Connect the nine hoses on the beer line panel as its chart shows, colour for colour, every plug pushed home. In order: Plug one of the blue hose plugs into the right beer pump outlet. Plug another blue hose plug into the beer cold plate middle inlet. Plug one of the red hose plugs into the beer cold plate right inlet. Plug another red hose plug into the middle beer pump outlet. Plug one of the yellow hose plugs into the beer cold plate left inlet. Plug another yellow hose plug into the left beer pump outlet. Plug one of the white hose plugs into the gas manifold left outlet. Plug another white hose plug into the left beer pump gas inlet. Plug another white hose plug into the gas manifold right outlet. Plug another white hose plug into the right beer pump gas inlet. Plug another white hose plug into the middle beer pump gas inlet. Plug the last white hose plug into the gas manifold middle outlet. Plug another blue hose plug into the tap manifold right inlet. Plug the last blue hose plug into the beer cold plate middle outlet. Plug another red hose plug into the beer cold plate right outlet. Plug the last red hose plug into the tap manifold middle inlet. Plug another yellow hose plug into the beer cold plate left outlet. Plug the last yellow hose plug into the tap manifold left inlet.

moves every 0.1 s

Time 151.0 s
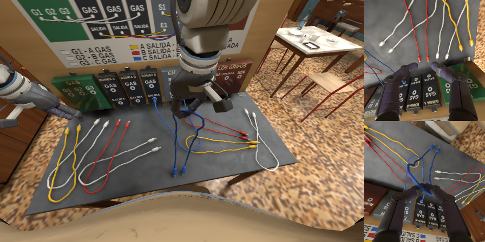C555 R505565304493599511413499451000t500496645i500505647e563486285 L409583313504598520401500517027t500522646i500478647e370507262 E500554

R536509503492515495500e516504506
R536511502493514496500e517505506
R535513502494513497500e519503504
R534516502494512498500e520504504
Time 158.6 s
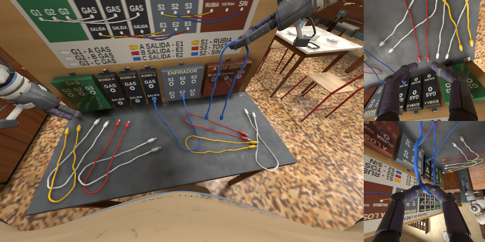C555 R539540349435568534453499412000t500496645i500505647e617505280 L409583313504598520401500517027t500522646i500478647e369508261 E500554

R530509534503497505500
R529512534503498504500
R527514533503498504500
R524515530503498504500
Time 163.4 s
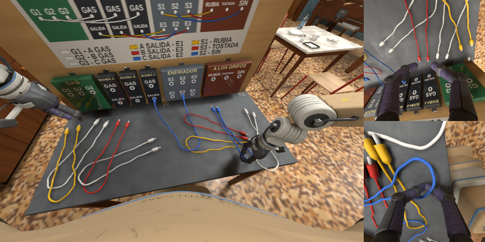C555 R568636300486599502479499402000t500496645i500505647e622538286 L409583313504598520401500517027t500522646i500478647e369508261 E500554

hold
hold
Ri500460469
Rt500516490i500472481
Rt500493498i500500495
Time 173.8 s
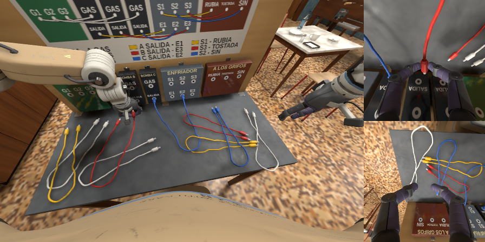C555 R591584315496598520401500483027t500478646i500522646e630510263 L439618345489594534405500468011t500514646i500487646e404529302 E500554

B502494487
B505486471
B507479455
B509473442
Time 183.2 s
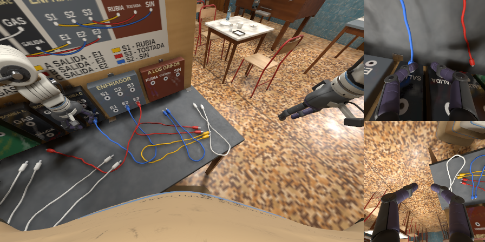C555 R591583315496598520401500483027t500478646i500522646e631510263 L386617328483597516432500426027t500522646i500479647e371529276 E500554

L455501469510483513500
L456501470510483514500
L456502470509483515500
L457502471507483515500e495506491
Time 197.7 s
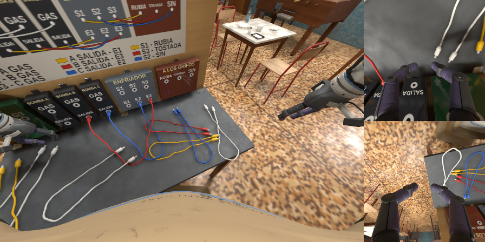C555 R591584315497598520401500483027t500478646i500522646e632510260 L358617309495599513406500466028t500522646i500478646e358537252 E500554

B499500568
B500500564
B500500556
B500500543
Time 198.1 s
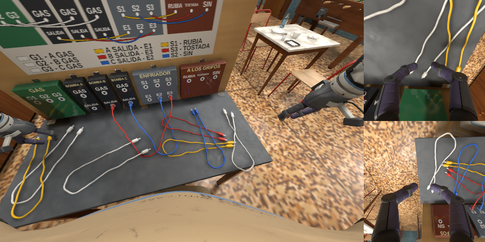C555 R591584315497598520401500483027t500478646i500522646e631510262 L358617309496599513406500466028t500522646i500478646e358537251 E500554

B500500526
L501498499
hold
hold
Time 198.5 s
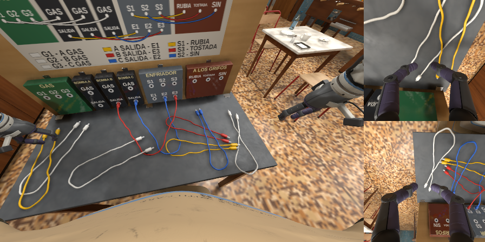C555 R591584315497598520401500483027t500478646i500522646e631510264 L358617309496599513406500466028t500522646i500478646e358537249 E500554

hold
L493499505503501501500 B500500500
L485501513506501502500
L475502521510502504500
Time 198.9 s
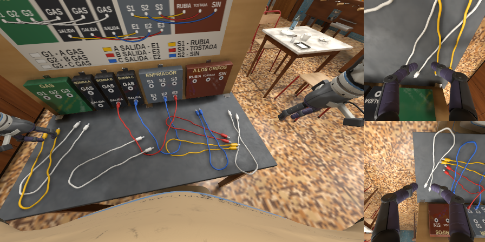C555 R591584315497598520401500483027t500478646i500522646e631510264 L354618313494598519405500467028t500522646i500478646e358538249 E500554

L469503526513503505500
L465506530515503505500
L465509530515502505500
L471515525513502504500
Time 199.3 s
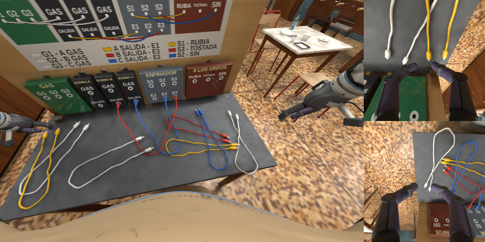C555 R591583315497598520401500483027t500478646i500522646e631510264 L339622326489592537404500471028t500522646i500478646e358539249 E500554

L482520517509502503500
L492517509506501502500
L498511503
L500504500
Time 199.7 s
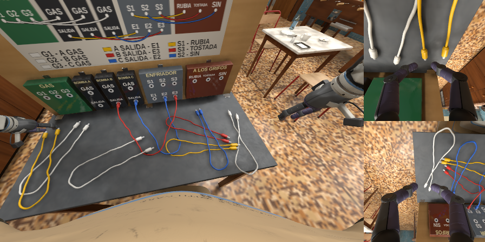C555 R591583315497598520401500483027t500478646i500522646e631510264 L335629330488589543404501472028t500522646i500478646e359542252 E500554

L501500500
L501499499
hold
hold
hold
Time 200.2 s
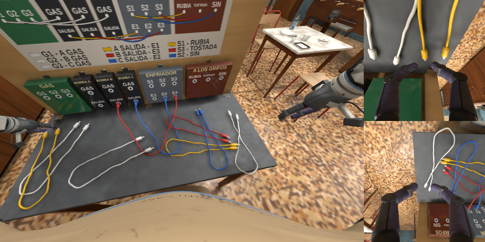C555 R591584315497598520401500483027t500478646i500522646e631510264 L335629330488589544404500472028t500522646i500478646e359542252 E500554

L501507500500498501500
L500515502500497501500
L500521503500497501500
L500522502
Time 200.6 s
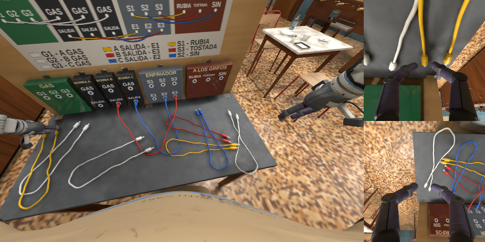C555 R591584315497598520401500483027t500478646i500522646e631510264 L335636332485589543405499469028t500522646i500478646e360544255 E500554

L500516501
L500507500
L501502500
hold
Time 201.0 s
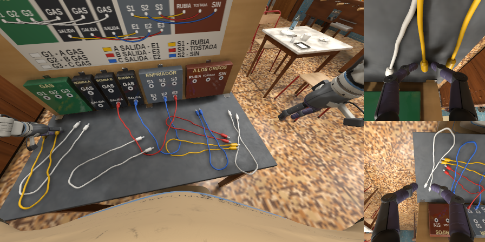C555 R591584315497598520401500483027t500478646i500522646e631510264 L335640332485589543405499469028t500522646i500478646e361546258 E500554

Li500500501
Lt500497500i500503500
Lt500494498i500508498
Lt500491498i500511497
Lt500491497i500511496
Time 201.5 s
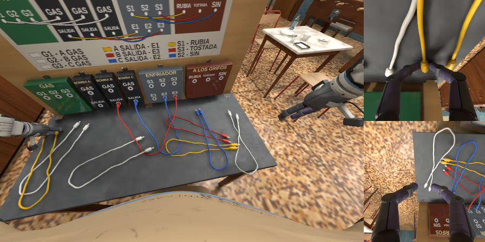C555 R591584315497598520401500483027t500478646i500522646e631510264 L335640332485589543405499469014t500517644i500486644e361546258 E500554

L500500499t500484494i500521491
L500500500t500475488i500533481
L501500500t500475487i500534479
Lt500474486i500535478
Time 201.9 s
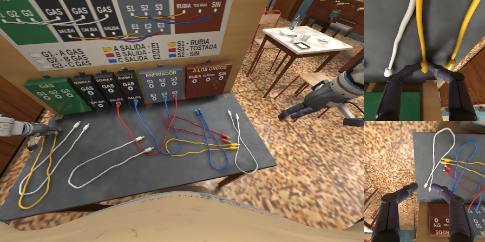C555 R591584315497598520401500483027t500478646i500522646e631510264 L334640332485589543405499469010t500514644i500488644e361546259 E500554

Li500535479
L502501499500500499500
hold
hold
hold
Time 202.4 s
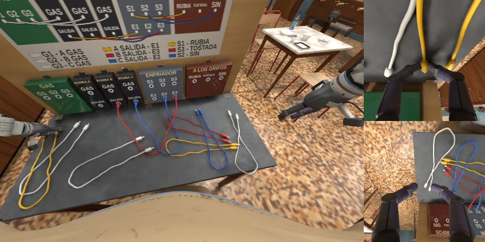C555 R591584315497598520401500483027t500478646i500522646e631510264 L334640332485589543405499468010t500514644i500488644e361546259 E500554

L502492499
L502482499
L504470499t500477488i500532481
L511464499t500482492i500525487
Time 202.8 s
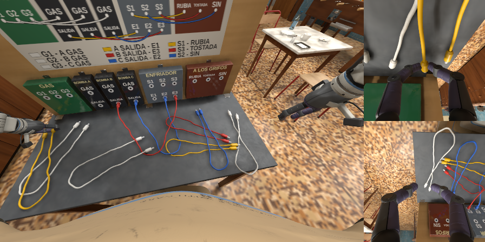C555 R591583315497598520401500483027t500478646i500522646e631510264 L336632332485589543405500469010t500514644i500488644e360544255 E500554

L525466499500501500500t500488496i500517493
L539474499t500485494i500521491
L547485499500502500500t500481491i500525487
L551492499t500479489i500529484e500496504
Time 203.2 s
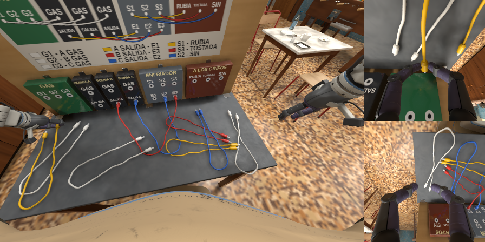C555 R591584315497598520401500483027t500478646i500522646e631510264 L352624332486589544404499470010t500514645i500487644e358541251 E500554

L552496498t500476487i500533480e501495509
L551496498499501499500t500474485i500536477
L551496499499502499500t500476487i500533480
L552496499i500534479
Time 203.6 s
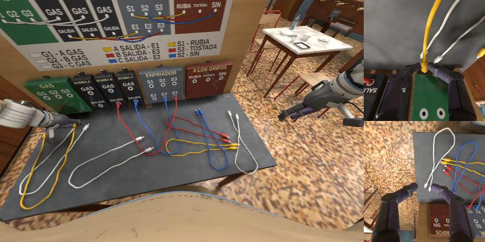C555 R591584315497598520401500483027t500478646i500522646e631510264 L374622332487589543404500472010t500514644i500488644e360539255 E500554

L552497498500502500500i500533480
L551497498t500482492i500525487
L552496499500502499500t500488495i500518492e516497534
L551496499i500517492e520494538
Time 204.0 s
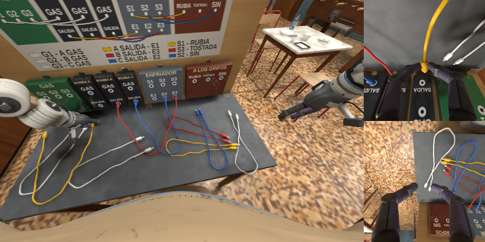C555 R591584315497598520401500483027t500478646i500522646e631510264 L393622332488589544403500474010t500514645i500487644e364539267 E500554

L550496498499501500500
L551496498499501500500
L551497499500501500500
L550497498500501500500t500489495i500515494e543488542
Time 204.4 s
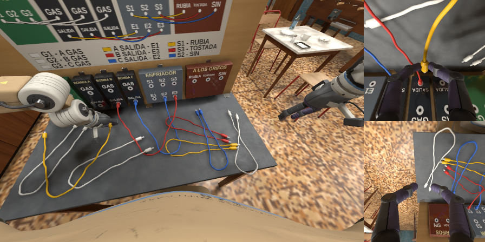C555 R591584315497598520401500483027t500478646i500522646e630510264 L417621331489589544403500476011t500515645i500487645e377537285 E500554

L551496498500502499500e550477540
L551496500t500487494i500517492e555474535
L548497505499501500500t500488495i500516493e554484528
L547495512t500487494i500517492e549490521
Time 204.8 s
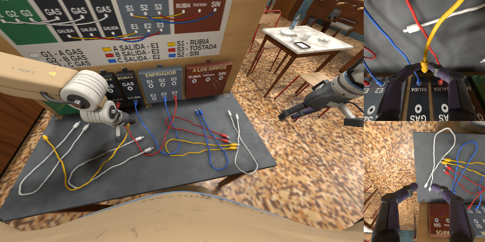C555 R591584315497598520401500483027t500478646i500522646e630510264 L438619333490589544402500478011t500515645i500487645e399528300 E500554

L543496521499501500500t500488495i500515493
L538496530500502499500
L533496535500502499500t500487494i500517492
L531497539t500484493i500521490
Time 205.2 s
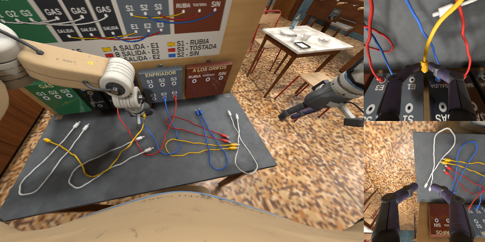C555 R591584315497598520401500483027t500478646i500522646e630510263 L455618347491590543402500480011t500515645i500487645e415528305 E500554

L527500541501502499500t500481491i500525487
L522503542t500478489i500529484
L511506536t500476487i500532481
L503509529501501500500t500474485i500536477
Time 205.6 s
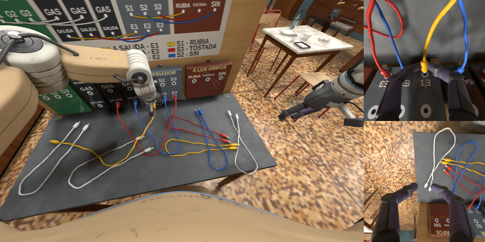C555 R590584315497598520401500483027t500478646i500522646e630510263 L463621363492590543402500481010t500514645i500487644e427532307 E500554

L498507519
L497504511t500473485i500537477
L497502504t500475487i500534480
Lt500481491i500527486
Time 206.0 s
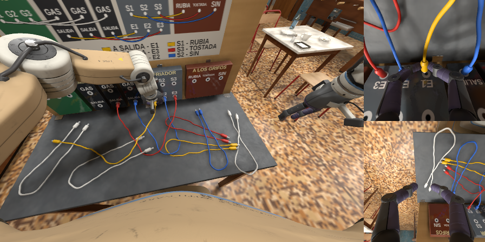C555 R590584315496598520401500483027t500478646i500522646e630510263 L462623368492590544402500482010t500514645i500487645e430535307 E500554

Lt500487495i500519492
L498499500t500488495i500517493
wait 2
L499498498
hold
